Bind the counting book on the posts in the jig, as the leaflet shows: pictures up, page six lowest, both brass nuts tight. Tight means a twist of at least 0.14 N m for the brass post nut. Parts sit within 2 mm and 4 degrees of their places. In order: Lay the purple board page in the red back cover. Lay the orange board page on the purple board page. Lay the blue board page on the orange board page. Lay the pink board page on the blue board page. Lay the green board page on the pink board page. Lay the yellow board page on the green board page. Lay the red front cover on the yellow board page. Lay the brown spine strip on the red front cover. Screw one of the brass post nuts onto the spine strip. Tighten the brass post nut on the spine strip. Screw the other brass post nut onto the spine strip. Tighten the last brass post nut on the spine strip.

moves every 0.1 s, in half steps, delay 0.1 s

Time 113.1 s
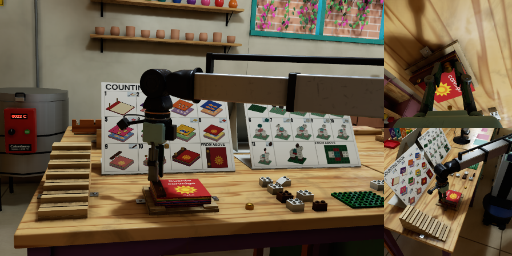C510 R481568476500600500523500597027e504511467

R500500500500380500500
R500500500500370500500
R500500500500368500500
R500500500500366500500
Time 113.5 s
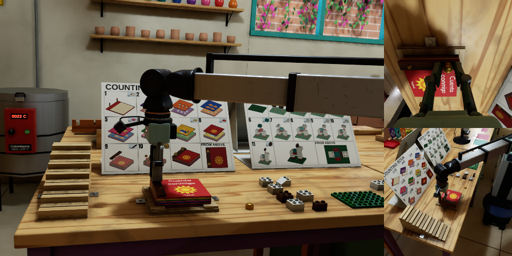C510 R481568476500600500465500594027e504511467

R500500500500366500500
R500500500498366499500
R500500500498366499500
R500500500500366500500
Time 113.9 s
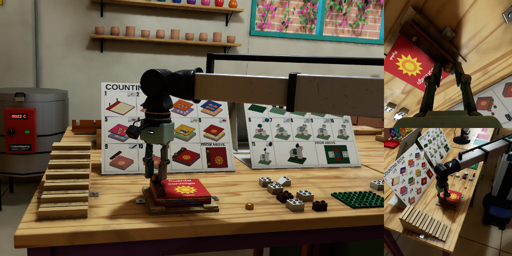C510 R481568476500600500408500540027e504511467

R500500500500366500500
R500500500500366500500
R500500500500366500500
R500500500500366500500
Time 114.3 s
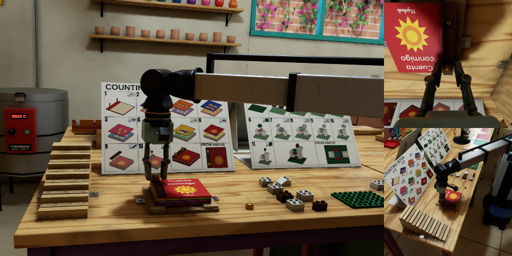C510 R481568476500600500407500463027e504511467

R500500500500366500500
R500500500500366500500
R500500500500366500500
R500500500500366500500
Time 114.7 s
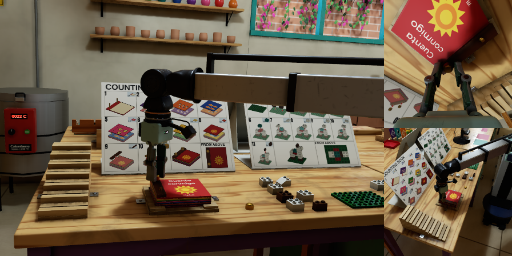C510 R481568476500600500462500407027e504511467

R500500500500366500500
R500500500500366500500
R500500500500366500500
R500500500500366500500
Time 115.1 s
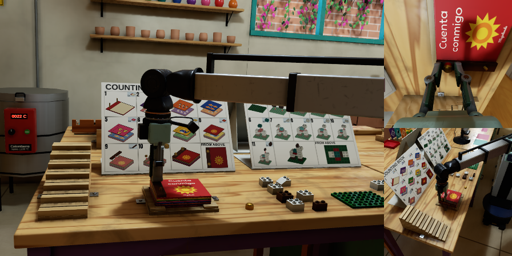C510 R481568476500600500540500408027e504511467

R500500500500366500500
R500500500500366500500
R500500500500366500500
R500500500500366500500
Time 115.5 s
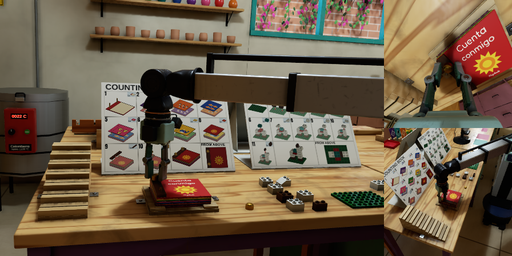C510 R481568476500600500593500465027e504511467

R500500500500366500500
R500500500500366500500
R500500500500366500500
R500500500500374500500
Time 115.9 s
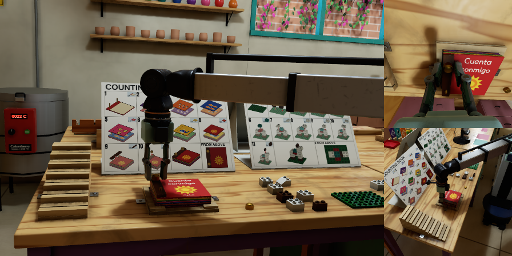C510 R481568476500600500591500542027e504511467

R500500500500410500500
hold
hold
R500500500500498500481
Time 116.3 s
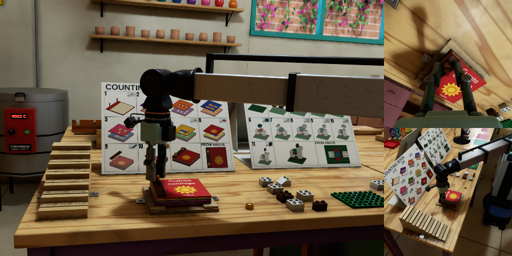C510 R481568476500600500552500585027e504511467

hold
hold
hold
hold
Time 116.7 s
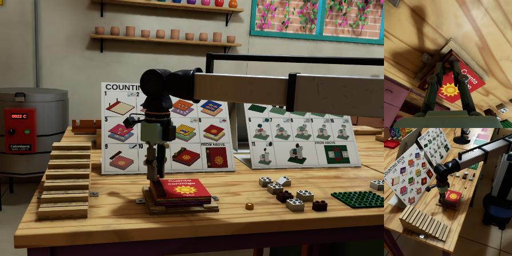C510 R481568476500600500551500586019e504511467

hold
R500500500500544500500
R500500500500588500500
R500500500500622500500
R500500500500632500500
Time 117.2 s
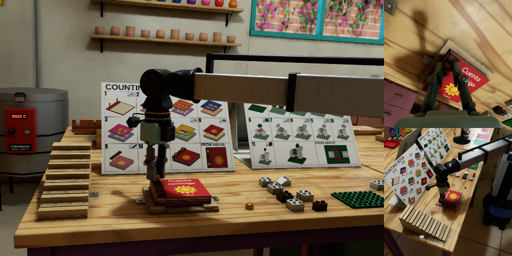C510 R481568476500600500568500573019e504511467

R500500500500634500500
R500500500500634500500
R500500500500634500500
R500500500500634500500
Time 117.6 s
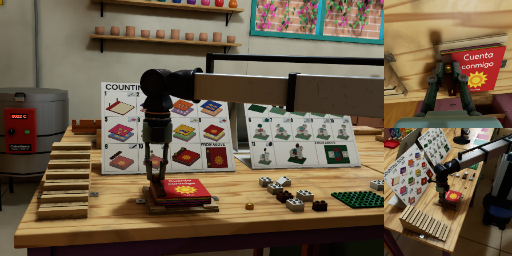C510 R481568476500600500600500504019e504511467

R500500500500634500500
R500500500500634500500
R500500500500634500500
R500500500500634500500
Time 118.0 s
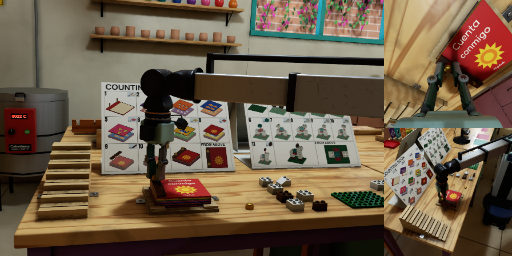C510 R481568476500600500572500431019e504511467

R500500500500634500500
R500500500500634500500
R500500500500634500500
R500500500500634500500
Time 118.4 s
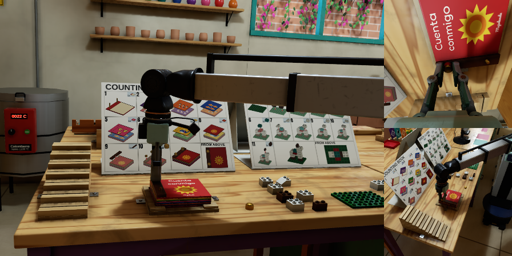C510 R481568476500600500501500400019e504511467

R500500500500634500500
R500500500500634500500
R500500500500634500500
R500500500500634500500
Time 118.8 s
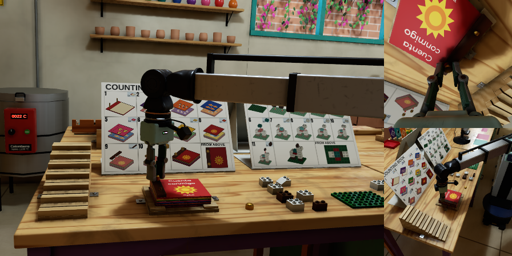C510 R481568476500600500429500429019e504511467

R500500500500634500500
R500500500500634500500
R500500500500634500500
R500500500500634500500
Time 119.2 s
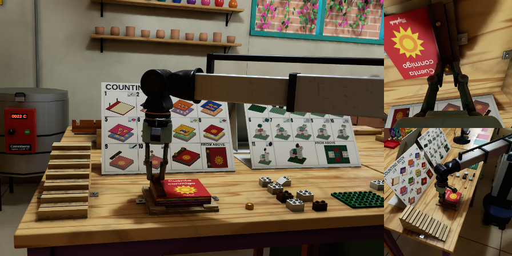C510 R481568476500600500400500501019e504511467

R500500500500634500500
R500500500500634500500
R500500500500634500500
R500500500500634500500
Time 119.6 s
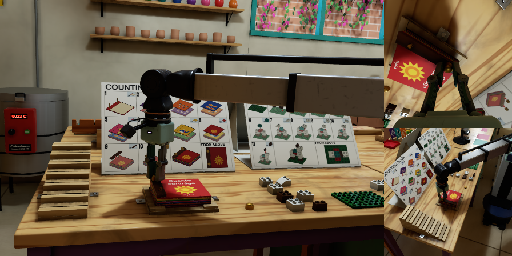C510 R481568476500600500431500572019e504511467

R500500500500634500500
R500500500500628500500
R500500500500590500500
R500500500500548500500
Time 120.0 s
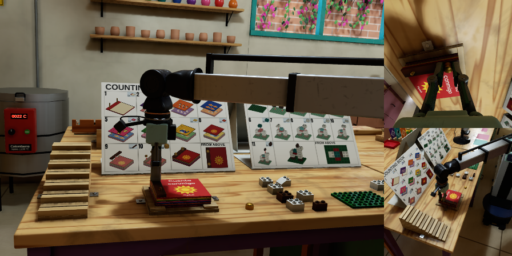C510 R481568476500600500503500600019e504511467

hold
hold
hold
R500500500500500500510
R500500500500500500508
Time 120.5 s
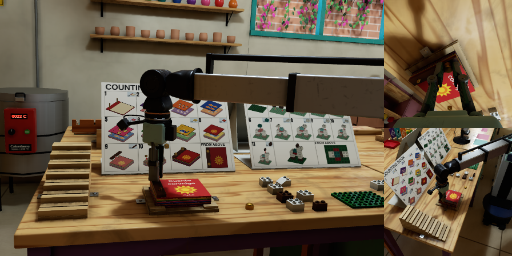C510 R481568476500600500524500597019e504511467

hold
hold
R500500500500492500500
R500500500500454500500
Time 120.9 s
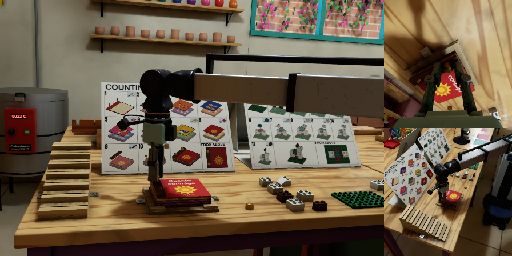C510 R481568476500600500524500597027e504511467

R500500500500410500500
R500500500500376500500
R500500500500364500500
R500500500500360500500
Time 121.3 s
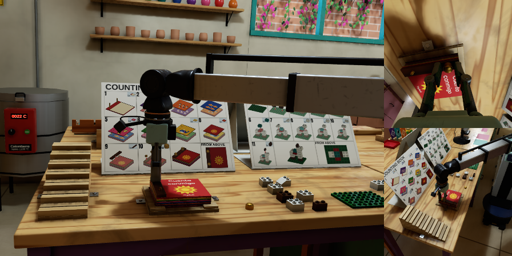C510 R481568476500600500482500598027e504511467

R500500500500360500500
R500500500498360499500
R500500500498360499500
R500500500500360500500
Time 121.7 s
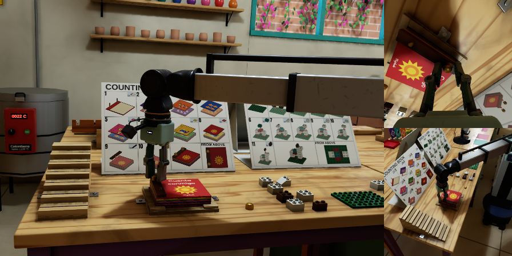C510 R481568476500600500415500553027e504511467

R500500500500360500500
R500500500500360500500
R500500500500360500500
R500500500500360500500
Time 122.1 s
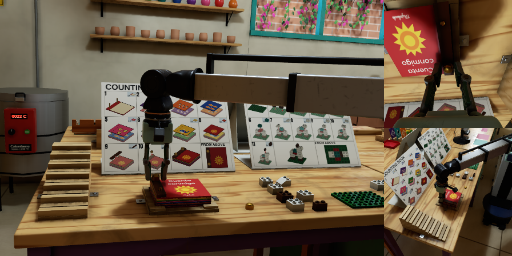C510 R481568476500600500404500473027e504511467

R500500500500368500500
R500500500500406500500
R500500500500450500500
hold
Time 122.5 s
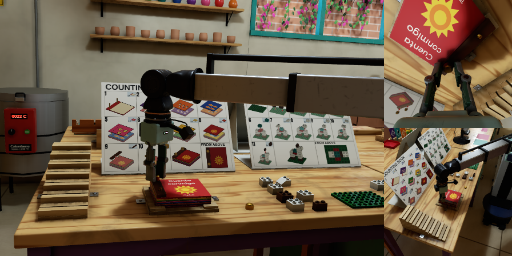C510 R481568476500600500449500414027e504511467

R500500500500498500482
hold
hold
hold
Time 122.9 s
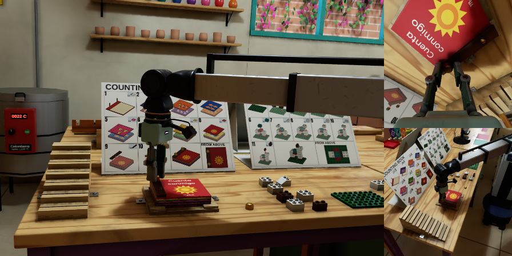C510 R481568476500600500455500411019e504511467

hold
hold
R500500500500546500500
R500500500500592500500
R500502500500628500500
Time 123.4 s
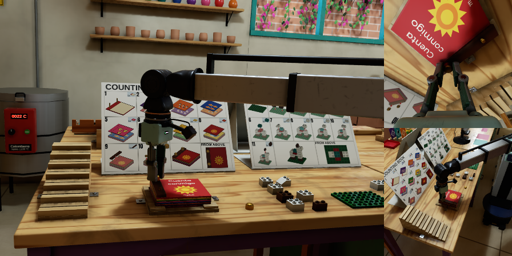C510 R481568476500600500451500413019e504511467

R500502500500638500500
R500502500500640500500
R500502500500640500500
R500502500500640500500
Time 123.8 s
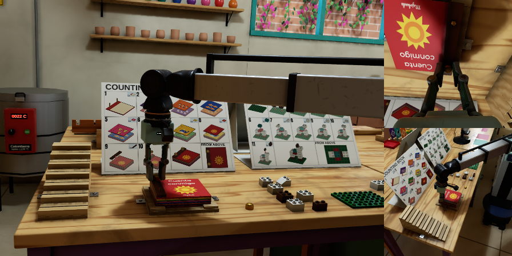C510 R481568476500600500404500473019e504511467

R500502500500640500500
R500502500500640500500
R500502500500642500500
R502502501500642500500
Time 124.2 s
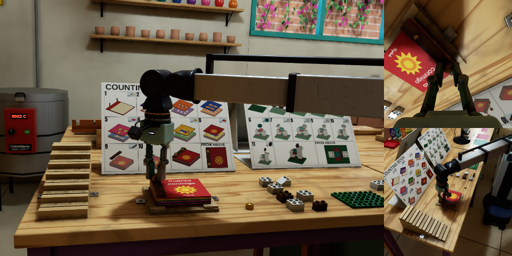C510 R481568476500600500415500553019e504511467

R502502501500642500500
R500502500500642500500
R500502500500634500500
R500502500500596500500
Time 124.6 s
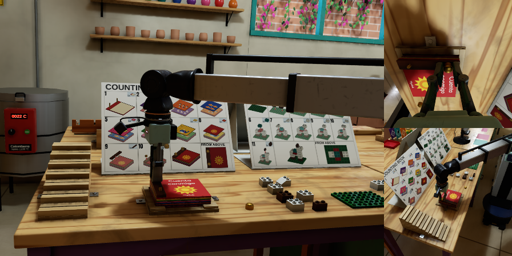C510 R481568477500600500482500598019e504511467

hold
hold
hold
hold
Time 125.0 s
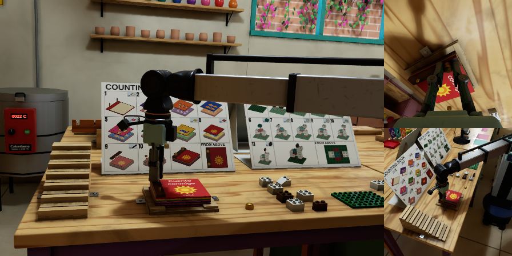C510 R481569476500600500523500597019e504512467

R500500500500500500517
hold
hold
hold
hold
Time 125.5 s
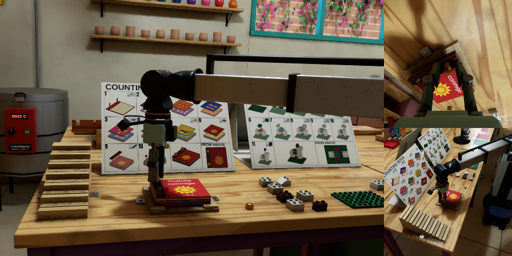C510 R481569477500600500523500597036e504511467

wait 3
R503474499
R509450497500496500500
R535444490500484500500
R564462483500470500500
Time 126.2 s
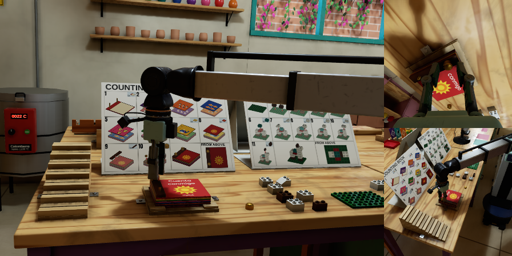C510 R481565476500600500523500597036e505508467

R586482478500460500500
R595492476500456500500
R596498478500456500500
R595500476500456500500
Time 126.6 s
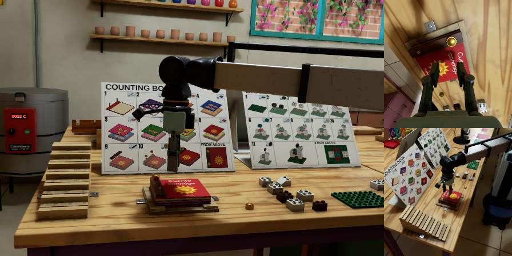C510 R494560473500600500503500600036e517504463

R596502475500456500500
R596500475500454500500
R596500475500454500500
R595500476501456498500
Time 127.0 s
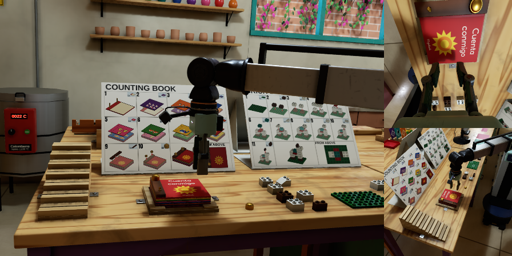C510 R511560469500600500476500597036e534504459

R595500476499456497500
R596502478499456497500
R595512476500456500500
R586524478500460500500
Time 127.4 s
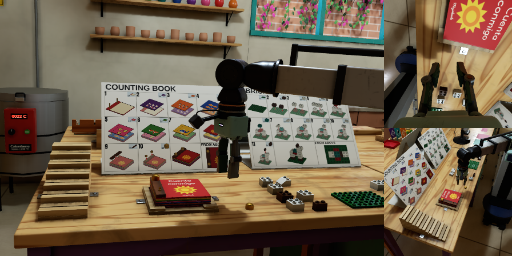C510 R527560465500600500451500587036e550504454

R562542483500472500500
R534552492500478500500
R511542498500448500500
R503522499500408500500
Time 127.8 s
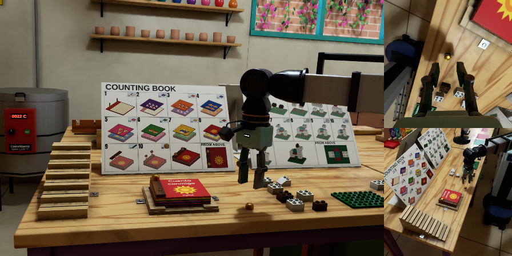C510 R539566462500600500435500576036e562509451

R500506500500376500500
R500500500500364500500
R500500500500360500500
R500500500500360500500
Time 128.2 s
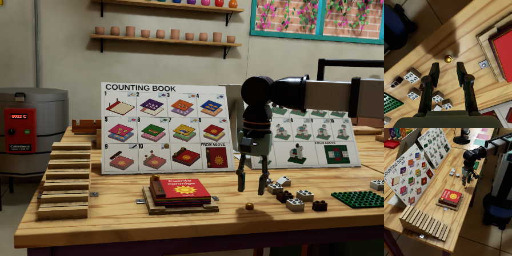C510 R540569461500600500403500524036e562512451

R500500500500360500500
R500500500500360500500
R500500500500360500500
R500500500500360500500
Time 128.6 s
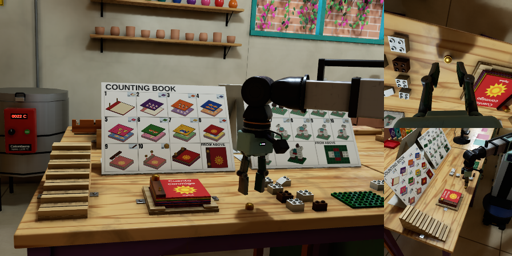C510 R540569461500600500417500444036e562512451

R500500500500360500500
R500500500500360500500
R500500500500360500500
R500500500500360500500
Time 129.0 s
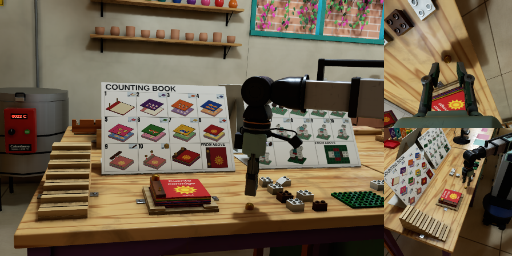C510 R540569461500600500486500401036e562512451

R500500500502360501500
R500500500502360501500
R500500500500360500500
R498500499500360500500
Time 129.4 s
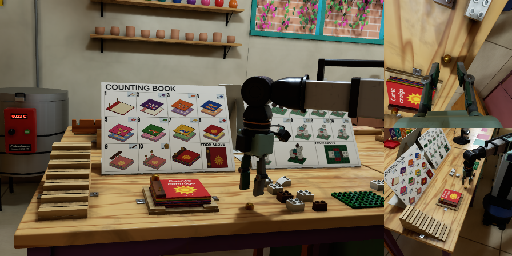C510 R540569461500600500564500423036e562512451

R498500499500360500500
R500500500500360500500
R500500500500360500500
R500500500500368500500
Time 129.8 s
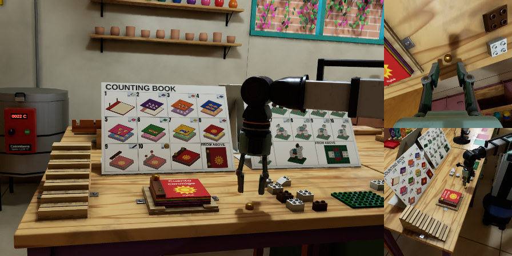C510 R539569461500600500600500496036e562512451

R500500500500406500500
hold
hold
hold
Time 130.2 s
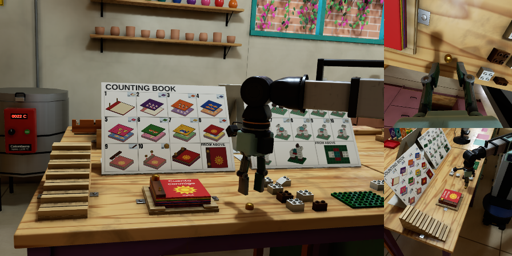C510 R539569461500600500584500554036e562512451

hold
R500524500
R499546502
R499558502
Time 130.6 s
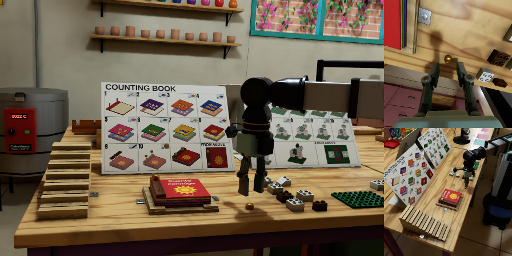C510 R539571461500600500584500554036e562512451

R499550502
R502530501
hold
R500504500
